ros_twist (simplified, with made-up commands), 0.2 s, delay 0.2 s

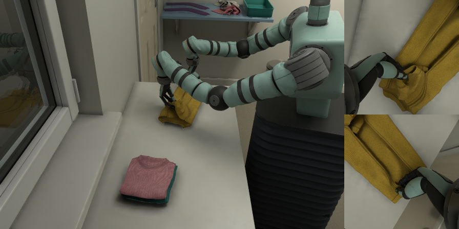R 465 -129 826, -69 -1 -72, 72 1 -69, 0, tips 13 36 102, 17 48 105, 3 47 104. L 524 76 834, -69 10 -72, -71 10 69, 0, tips 11 -36 105, 18 -43 106, 2 -41 105. Base. Camera 200 1105 1542, 25 -78 -58, -95 -32 1

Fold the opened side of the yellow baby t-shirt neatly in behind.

right_twist: {linear: {x: -0.002, y: -0.001, z: -0.002}, angular: {x: 0.00, y: 0.00, z: 0.00}}
right_gripper: {position: 0.000}
right_thumb: {thumb_x: -0.001, thumb_y: -0.015, thumb_z: 0.008}
right_index: {index_x: 0.001, index_y: 0.008, index_z: 0.005}
right_middle: {middle_x: 0.000, middle_y: 0.000, middle_z: 0.000}
left_twist: {linear: {x: -0.001, y: 0.001, z: -0.001}, angular: {x: 0.00, y: 0.00, z: 0.00}}
left_gripper: {position: 0.000}
left_thumb: {thumb_x: -0.003, thumb_y: 0.022, thumb_z: 0.008}
left_index: {index_x: 0.006, index_y: -0.015, index_z: 0.007}
left_middle: {middle_x: -0.002, middle_y: -0.010, middle_z: 0.003}
cmd_vel: {linear: {x: 0.000, y: 0.000}, angular: {z: 0.00}}
